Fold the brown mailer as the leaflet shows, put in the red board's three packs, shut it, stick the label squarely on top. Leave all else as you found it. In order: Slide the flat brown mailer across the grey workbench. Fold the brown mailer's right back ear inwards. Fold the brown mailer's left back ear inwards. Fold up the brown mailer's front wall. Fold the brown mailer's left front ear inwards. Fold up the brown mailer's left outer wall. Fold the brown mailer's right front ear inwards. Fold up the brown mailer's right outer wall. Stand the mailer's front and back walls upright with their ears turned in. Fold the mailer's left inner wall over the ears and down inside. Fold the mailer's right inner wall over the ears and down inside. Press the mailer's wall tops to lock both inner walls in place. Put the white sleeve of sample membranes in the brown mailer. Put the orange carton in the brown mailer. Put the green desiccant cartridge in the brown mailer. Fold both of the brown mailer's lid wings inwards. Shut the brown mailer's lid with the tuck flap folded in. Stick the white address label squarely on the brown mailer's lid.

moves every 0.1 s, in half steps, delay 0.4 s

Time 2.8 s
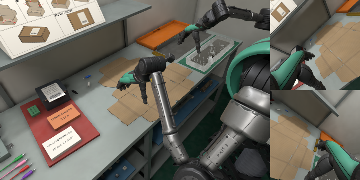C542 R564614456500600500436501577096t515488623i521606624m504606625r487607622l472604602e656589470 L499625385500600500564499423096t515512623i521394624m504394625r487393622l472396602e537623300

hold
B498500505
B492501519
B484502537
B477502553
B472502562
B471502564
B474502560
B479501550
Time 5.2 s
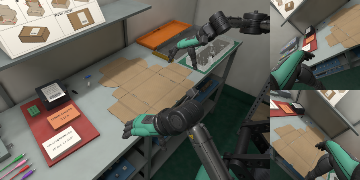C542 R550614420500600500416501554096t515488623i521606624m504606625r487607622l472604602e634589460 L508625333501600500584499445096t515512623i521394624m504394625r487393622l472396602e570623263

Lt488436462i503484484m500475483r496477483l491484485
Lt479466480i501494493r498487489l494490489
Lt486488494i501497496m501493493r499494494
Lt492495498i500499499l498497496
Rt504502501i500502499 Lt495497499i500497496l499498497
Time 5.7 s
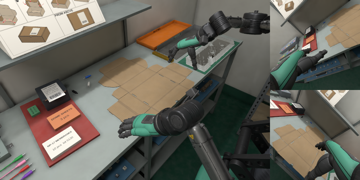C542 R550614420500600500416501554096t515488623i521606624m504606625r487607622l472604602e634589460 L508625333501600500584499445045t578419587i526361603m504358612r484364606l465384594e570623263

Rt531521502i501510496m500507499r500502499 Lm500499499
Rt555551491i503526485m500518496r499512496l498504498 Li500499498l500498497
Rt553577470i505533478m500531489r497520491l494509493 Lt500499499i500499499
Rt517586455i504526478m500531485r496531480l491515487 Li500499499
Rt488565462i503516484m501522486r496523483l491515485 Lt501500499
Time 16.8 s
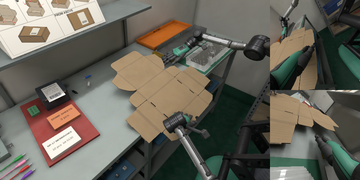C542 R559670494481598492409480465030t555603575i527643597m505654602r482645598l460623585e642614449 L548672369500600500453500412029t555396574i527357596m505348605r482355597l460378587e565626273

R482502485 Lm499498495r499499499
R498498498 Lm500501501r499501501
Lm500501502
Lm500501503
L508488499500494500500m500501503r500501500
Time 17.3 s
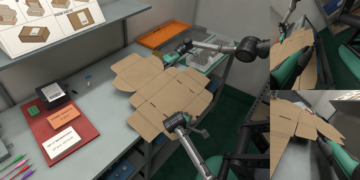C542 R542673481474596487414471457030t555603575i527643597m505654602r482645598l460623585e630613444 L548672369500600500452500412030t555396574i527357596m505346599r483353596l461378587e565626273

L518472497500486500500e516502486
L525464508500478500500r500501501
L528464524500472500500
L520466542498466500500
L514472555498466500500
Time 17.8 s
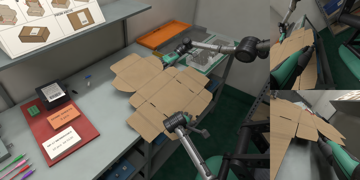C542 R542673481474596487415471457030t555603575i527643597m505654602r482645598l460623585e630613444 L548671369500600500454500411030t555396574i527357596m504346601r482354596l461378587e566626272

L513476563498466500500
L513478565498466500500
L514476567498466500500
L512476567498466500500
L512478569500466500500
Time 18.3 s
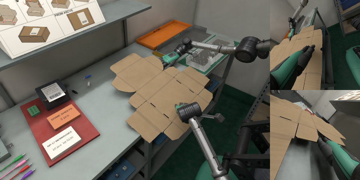C542 R542673481474596487415471457030t555603575i527643597m505654602r482645598l460623585e630613444 L554663377500600499479499402030t555396574i527357596m504347602r482355597l461378587e570630276

L512480571500466500500
Rm499500500 L516492570500464502500
R500500500 L520510566500464502500e513504559
L521524562500464500500e495496547
L519530560500464500500e485490547
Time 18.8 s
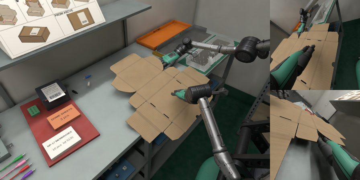C542 R542673481474596487414471457030t555603575i527643597m505654602r482645598l460623585e630613444 L557657394501600497510497401030t555396574i527357596m504347602r482355597l461378587e573636294

L513532545500474500500e480490531
L507532521502488500500e485494508
Rm501500500 L501532504m500499499
L500534500
R487496496498496502500t502500499i500501499 L500536498m500500499
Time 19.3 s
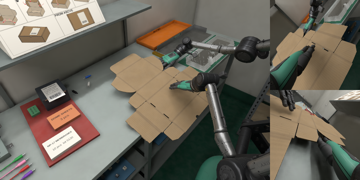C542 R542673481474596487415471457030t555603575i527643597m504653602r482645598l460623585e630613444 L562660412502600496543496410030t555396574i527357596m504347602r482355597l461378587e574636311

R472496490498492502500t502500499 L500536498
R461492485500490500500 L500530498i499501501m501503504
R461490483502490500500t499501500 Li500501502m503504505l500499499
R473482484500492500500i501501499 Li500501502m504505506r502503503l499498498
R490476485t500501499 Li501502503m505506507r503503504
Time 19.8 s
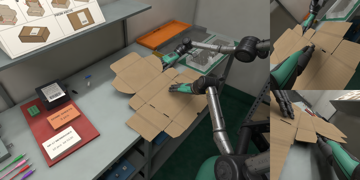C542 R541673481474596487415471456030t555604575i526643598m505653602r482645598l460623585e629612445 L562667415501600499548499412032t555396574i527357596m503342597r482354596l461378586e573636311

R504472485500498500500t501501498i501501499 L506514497491504495500i501503504m506506508l499498498
R515466480t502501497i500501499 Lm506507509
R523462474t501501497i500499500 Li501504504m506507509r503504505
R528464468t503501497i500499501 Li502504504m507508510r504504505l500501501
R531470463 Lm507508510
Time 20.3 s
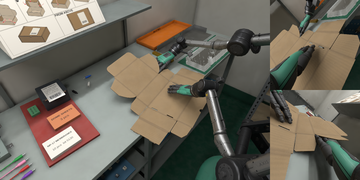C542 R535671477475596485418471451031t554603576i527644597m505653602r482645598l460623585e620605444 L561669415500600501549501413033t555396574i526354594m501342595r481353595l460377585e573636309

R535478461t508500496 Li502503504m508509511
R537484460 Lm508511512
R538492456t512498495 Lm508512512
R538500454t515497495 Li501502502m508511512
R536510454t517497495 Lm508511512
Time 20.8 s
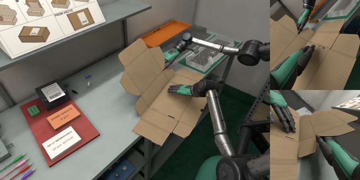C542 R541662472475596485418471451029t549605576i527644596m505653602r482645598l460623585e636618443 L561669416499600502550502413032t555396574i527356596m502343598r482355597l460377585e574636309

R534520455t519496496 Lm509511512
R530528457t520495498 Li501501500
R526534460t523494498 Li501500500m509510510r500501501
R523538466t525492500
R522542469 Li499500500r499501500
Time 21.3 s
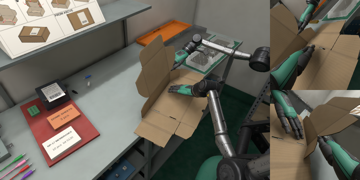C542 R552661463474595484418469452026t543608573i527644597m505653602r482645598l460623585e651625440 L562669416498600503550503413030t555396574i527358598m503345600r484356599l460377585e574636309

R515540476t528489503 Li499499499m503511510r499500500
Rt532487506 Lm503511511r499500499
Rt533485508i502499501 Lm502511511r498500499
R508530485t534482509 Lr499500499
R506526485t532482510 Lm501512511r499499500
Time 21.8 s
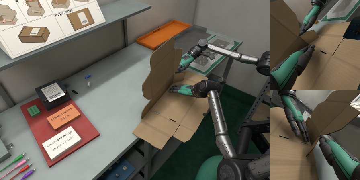C542 R557664457472594481417467455023t538611565i525644596m505653602r482645598l460623585e658628436 L562669415498600503549504413029t555396574i528358598m508346601r484357599l460377585e574636308

R497514492t532481511 Lm500512511
R488500502t532479512 Lr500499500
R479494509t532478511 Lm499511511
R474494516t528479509 Lm499510511
R471498520t525478508 Lm499510511r500500499
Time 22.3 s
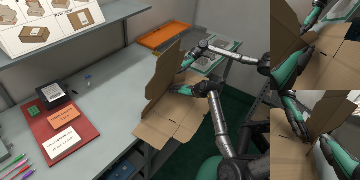C542 R558664457473594479417466456022t543612565i526644596m505653602r482645598l460623585e658628436 L562669415498600504548504412030t555396574i527357597m508347601r482356598l460377585e574636308

R469500523 Lm498512512
R472506526t513485505 Lm498512513
R476512528t508489504
R479518525t502495503 Lm497513513
R481522521t499497504
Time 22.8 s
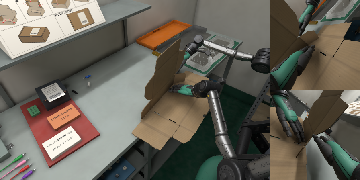C542 R552660461474595481418468453037t568597577i527644596m505653602r482645598l460623585e651625439 L562669415498600503548504412030t555396574i527357597m507346601r482355598l460377585e574636308

R484524516t497499504
R488522512t496501503
R490520512t495502504 Lm498512512
R490520512t494502504
R490520518t495501503
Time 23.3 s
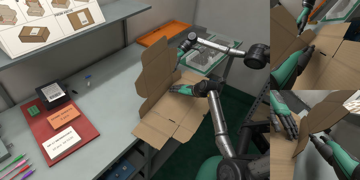C542 R545660467475595483418469452043t576591575i527644596m505653602r482645598l460623585e642621442 L563669416498600503547504412030t555396574i527357597m505346602r482355597l460377585e573636309

R496520527t496501502 L495518497m498512511
R506520544t495500502 L494510499
R519520558 L494500501
R538520567t494501501 L492494501m497511511
R558518568502500500500t497505496 L489486496m497511510e484492514
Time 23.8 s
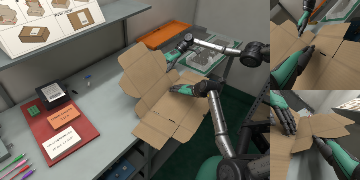C542 R542663470475595484418470451036t563598578i527644596m505653602r482645598l460623585e637618443 L563669416498600503547504412030t555396574i527357597m505346602r482355597l460377585e573636309

R576512562503500495500 L482478476m497508507e471488494
R582504547505500491500t498504495 L473474455m497508506
R583494516510498484500 L461480439495504497500m499500500
R581486488513498480500 L453492430498506498500m501493494
R558488481510498484500 L445498425498508498500m502491492
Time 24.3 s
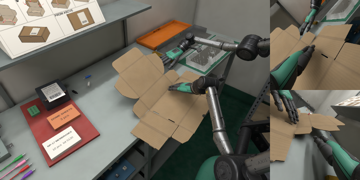C542 R550668485475595484418470450034t557600579i527644596m505653602r482645598l460623585e633612448 L561666416500600500547500412027t555396574i527357597m505353608r482355597l460377585e572635311

R525494490t501500500 L442502422498508500500m502492492
L453512438500506500500m501495495
R498502498500500498500 L473528466
L488534488
L497536494
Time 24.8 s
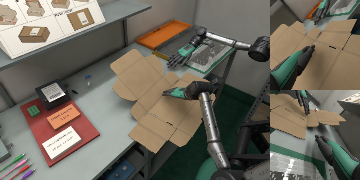C542 R570667489487599493416485447030t555604574i527644596m505653602r482645598l460623585e651616449 L551662400502600497544497410027t555396574i527357597m503352607r482355597l460377585e565633297

L500526498
hold
Lm500503504r500501502
Lm500504505
Lm500505506
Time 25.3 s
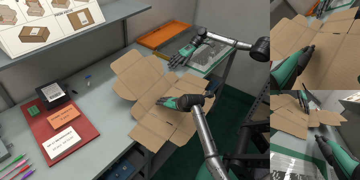C542 R571667489488599493416486447030t556604574i527644596m505653602r482645598l460623585e652616449 L544668392501600498541498409031t555396574i527357597m504344599r482355597l460377585e564630287

R500500502 Li499501501m500505507r500501501
R495500493 Lm500506507r500502502
R481502466502502498500e513508494 Lr500501501
R469504440 Lr501502502
R468502430501504496500 Li500501501m500508509
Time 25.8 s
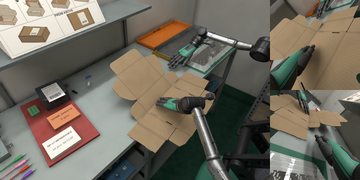C542 R571667489488599493416486447030t556604574i527644596m505653602r482645598l460623585e652616449 L544669392500600500541500409032t555396574i527356596m504343597r482354597l460377585e564631286

R476502431501504496500
R495500438502502498500
R514500445502500498500 Li500501502m500508510
R523498452 Lm500509510
R526498454 Lm500510511
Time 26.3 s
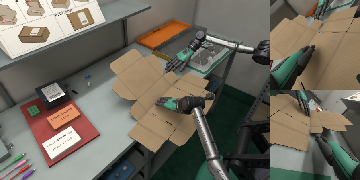C542 R565667477491599494415489449030t556604574i527644596m505653602r482645598l460623585e655619446 L543669392500600500541500409031t555396574i527356596m504344598r482355597l460377585e564631286

R526494454 Li500503503r500501502
R524490454500500498500 Li500504503m500511512
R519484451501502496500i501500500 Li500503502m500511512
R511480448503504493500 Li500500499m500511512r500502502
R496476444505508491500i502501499 Li500500499m500511511r500503503
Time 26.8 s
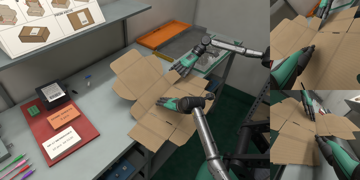C542 R570667463492600495414491449030t556604574i526644597m505653602r482645598l460623585e665623442 L543668392500600501541501409031t555396574i527357598m504344599r483355598l460377585e564631286

R485478440505510491500 Li500501500r500502502
R479486438503514493500i499500500 Li500499500m500511511r500500499
R474496443501518496500i499500500m503503497 Li500500501m500512511r500500499
R473506453500520498500 Li500499500r500499498
R481504464500514500500m502501498 Li500499499m500512512
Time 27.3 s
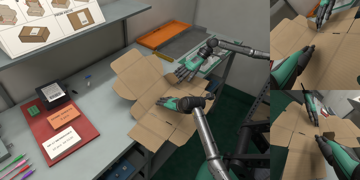C542 R573662449497600499411497454029t556604574i527644597m502651604r482645598l460623585e673623440 L543668392499600501542501409029t555396574i527359598m504346601r482357600l460377585e565631286

R507488477500502500500 Lm501512512
R529466488500492500500m501501499
R538446496500490500500 Lm501513513
R534434497m499500500e518484515
R524422500500496498500m499498502e507484517
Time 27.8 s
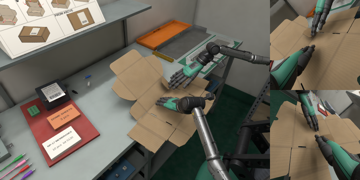C542 R568661436499600500406499467030t556604574i527644597m505654601r482645598l460623585e671627436 L543668392499600501541501409030t555396574i527357597m504346600r482356597l460377585e564631286

R516428502 Lm501513514
R508456501m499499501
R502486500
Lm500512512
hold
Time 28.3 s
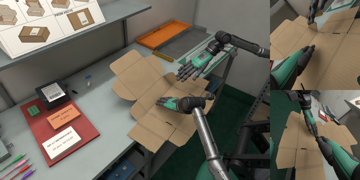C542 R576645435499600500408500461030t556604574i527644597m505654601r482645597l460623585e676623439 L543668392499600501542501409030t555396574i527357597m504346601r482356597l460377585e565631286

hold
hold
R498502502
Lm501512511
R498502502
Lm501513512
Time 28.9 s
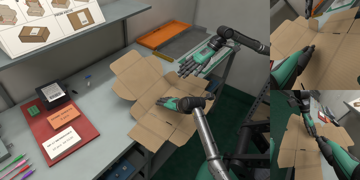C542 R577641435500600500408500461030t556604574i527644597m504653602r482645598l460623585e676622441 L543668392499600501541502409030t555396574i527357597m504346601r482356597l460377585e565630285

Lm501514513
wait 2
L502514500489502496500m500514513
L501514506489504496500m500514514
L500514512491504495500m501514514
L499516518491506493500
L497518523489508494500m503511510
L498518527487508494500
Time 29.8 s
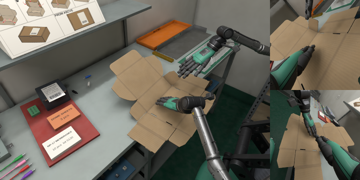C542 R577642435500600500408500461030t556604574i527644597m504653602r482645598l460623585e676622441 L543668392499600501541501409029t555396574i527357597m504347602r482356597l460377585e564630286

L498518525487508494500m504510509
L499518522489508494500m504509509
L499518520489508494500m505509508
L501518518m505509508
L502516512487506494500m505509509
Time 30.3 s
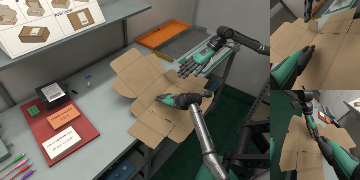C542 R577642435500600500408500461030t556604574i527644597m504653602r482645598l460623585e676622441 L542668398499600502536502407028t555396574i527357597m502349604r482356597l460377585e563631290

Lm505509509
L502516500489502496500
Lm505509510
hold
hold
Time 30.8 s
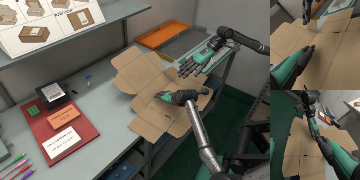C542 R577642435500600500408500461030t556604574i527644597m504653602r482645598l460623585e676622441 L541668402499600501532501405029t555396574i527357597m504347602r482356597l460377585e561630295

Rt505497502i500497503m500499501 Lm503509509
Rt520476515i498489511m500491508r501497503l501499501
Rt519447533i496475521m500480516r502488511l503496505
Rt492421544i495468522m500471517r503480516l506493508 Lm503509508
Rt447412534i497477514m500468512r504474517l509487513 Lm503509509
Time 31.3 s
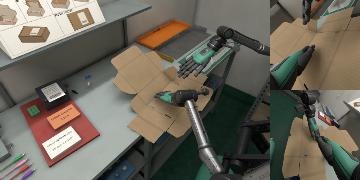C542 R577642435500600500408500461030t556604574i527643597m504653602r482645598l460623585e676622441 L541668402499600502532502405030t555396574i527357597m505346602r482356597l460377585e561630295

Rt447437516i498487506m500474507r503481511l509485512 Lm503510509
Rt462467500r502484507l505490508
Rt486487497r501490503l502496503
Rt492495499i500499501l501500500 Lm502511511
hold
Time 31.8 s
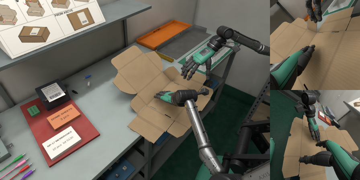C542 R577642435500600500408500461088t541509626i521609623m504616623r486619617l468613596e676622441 L541668402499600501532502405030t555396574i527357597m505346601r482356597l460377585e561630295

hold
R470510500500486500500t500501500i500496501m500498500r500498500
R441522500500472500500t500506501i500489501m500493500r500492500l500496503 L504514499m502511512
R427526501500464500500t500511501i500485501m499488500r500487500l500491505
R429528500500464500500t500515501i500488500m499487500r500487500 Lm503511511
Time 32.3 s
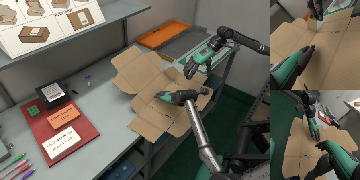C542 R577642435500600500408500461096t515488623i521606624m504606625r488607621l472604602e676622441 L541668402499600501532501405030t555396574i527357597m505347601r482356597l460377585e561630295

R436540501498468500500i500495500m500489500r500494500l501494503
R446554502500472500500t500505500i500498500m500495500r500495500l501496502
R468562501500484502500t500503500i500497500m500499500l500495502 Lm503510510
R488560502500494502500t500507500i500495500m500499500
R500548502t499500500i501500500
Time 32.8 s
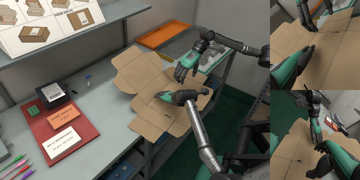C542 R562648435500600500421500438074t515502625i521589625m504592625r488592621l472596607e660622443 L541668402499600502532502405029t555396574i527357597m504347602r482356597l460377585e561630295

R500532502t500498500i500502500
R500520502 L504508499
Ri500503500 L502500500
Rt499497500i500504500 L502494502
Rm500501501 L502490500
